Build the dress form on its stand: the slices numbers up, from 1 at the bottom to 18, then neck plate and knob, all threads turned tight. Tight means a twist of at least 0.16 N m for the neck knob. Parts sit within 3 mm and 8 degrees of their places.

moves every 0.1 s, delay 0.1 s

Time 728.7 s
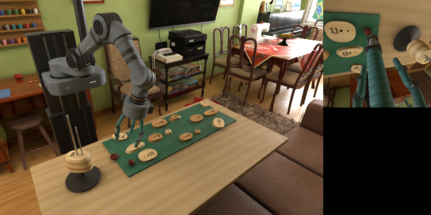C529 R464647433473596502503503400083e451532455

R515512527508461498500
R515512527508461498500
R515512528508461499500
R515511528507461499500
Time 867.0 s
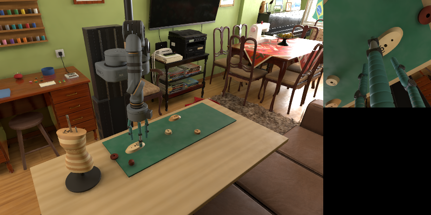C529 R470673464500600500427500431073e469542480

R500506500
R500513500
R500515500
R500513500500500500479
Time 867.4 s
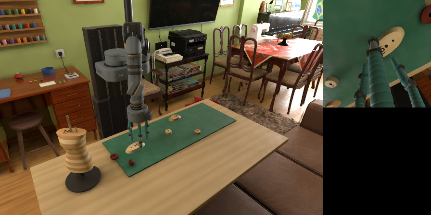C529 R470677464500600500427500431073e469546478

R500508500
R500504499
hold
hold
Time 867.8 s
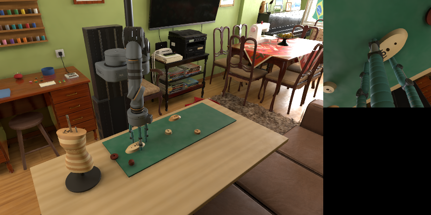C529 R470680464500600500427500432061e469548477

hold
hold
hold
hold
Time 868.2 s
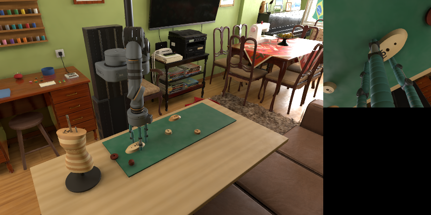C529 R470680464500600500427500432060e469548477

R500499500
R500496500
R500487501
R500479501
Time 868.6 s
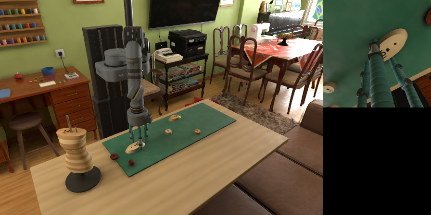C529 R470679464500600500427500432060e469546478

R500476500
R500479500
R500488500
hold
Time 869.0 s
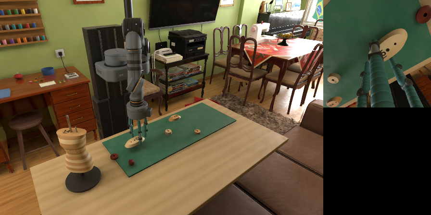C529 R470669464500600500427500431060e469538481

R500500500
hold
hold
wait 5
R497495497499506500500
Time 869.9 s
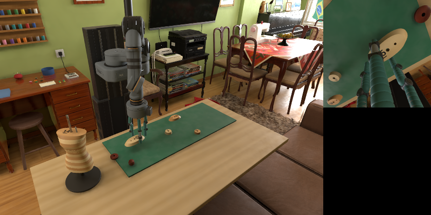C529 R470669464500600500427500432060e469538481

R492490494499514500500
R487483491500523500500
R483477486500530500500
R480474484500535500500
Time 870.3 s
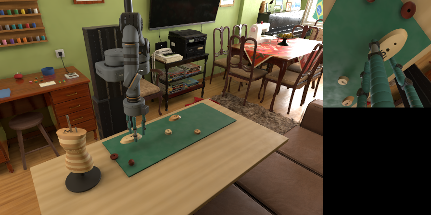C529 R465662460500600499409500459060e465533483

R478472483500539500500
R477471482500540500500e488487510
R477471483500540500500
R478470483500540500500
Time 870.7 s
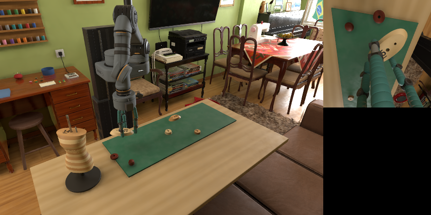C529 R455649452500600499402500518060e459527487

R478470482500540500500
R478471482500540500500
R478471482500540500500
R478471483500540500500
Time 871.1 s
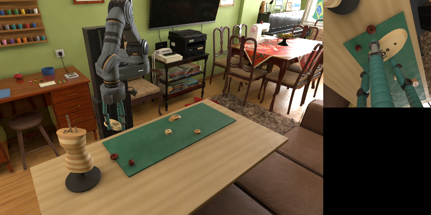C529 R446636443500600499430501572060e455523488

R477471483500540500500
R477471482500540500500
R478471482500540500500
R478471482499539500500
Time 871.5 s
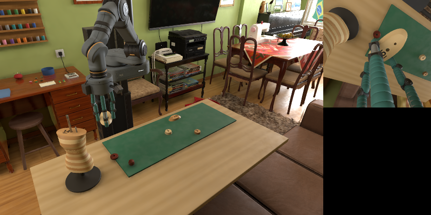C529 R437622435500600500485500599060e450521486

R478471482499540500500
R478471483500540499500
R477471483500540499500
R477472482500540500500
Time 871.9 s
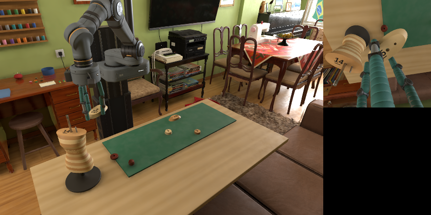C529 R427609427500600499545501589060e444520483

R478472482500540500500
R478472482499540500500
R477474481499539499500
R475481480499539499500
